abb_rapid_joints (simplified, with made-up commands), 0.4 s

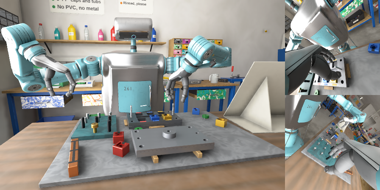R joints 66 63 -22 104 112 -102 -43, 429 -315 1035, 0 0 -100, 9 100 0, 41, tips 15 19 124, 24 75 125, 6 75 125. L joints 109 36 -90 92 134 -97 -93, 426 145 995, 0 -1 -100, 88 47 0, 44, tips 15 -17 124, 23 -76 125, 7 -77 126. Torso joints 231. Base. Camera 1033 -118 1136, -96 18 -19, 18 98 0
T_ROB_R: MoveAbsJ [65.6,63.0,-22.3,104.2,112.0,-102.2,-42.8], v10, fine, tool0;
T_ROB_R: g_MoveTo 41.0;
T_ROB_R: Set_thumb [15.0,19.2,124.3];
T_ROB_R: Set_index [23.8,75.2,125.2];
T_ROB_R: Set_middle [6.4,75.2,125.2];
T_ROB_L: MoveAbsJ [109.3,36.4,-90.1,92.2,134.0,-96.7,-92.7], v10, fine, tool0;
T_ROB_L: g_MoveTo 44.2;
T_ROB_L: Set_thumb [15.3,-17.3,124.4];
T_ROB_L: Set_index [23.4,-76.1,125.1];
T_ROB_L: Set_middle [6.8,-77.0,125.8];
Set_torso [231.5];
Set_base [0.0,0.0,0.0];

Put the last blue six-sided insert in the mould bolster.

T_ROB_R: MoveAbsJ [65.3,63.0,-22.4,104.2,111.8,-102.1,-42.9], v10, fine, tool0;
T_ROB_R: Set_thumb [15.1,18.4,124.3];
T_ROB_R: Set_index [23.8,75.6,125.2];
T_ROB_R: Set_middle [6.5,75.2,125.2];
T_ROB_L: MoveAbsJ [110.3,64.9,-91.8,111.3,133.7,-87.8,-80.1], v300, fine, tool0;
T_ROB_L: g_MoveTo 44.5;
T_ROB_L: Set_thumb [15.4,-17.4,124.4];
T_ROB_L: Set_index [23.5,-77.0,125.8];
T_ROB_L: Set_middle [6.8,-77.3,125.7];
Set_torso [232.8];
Set_base [0.1,0.0,0.0];
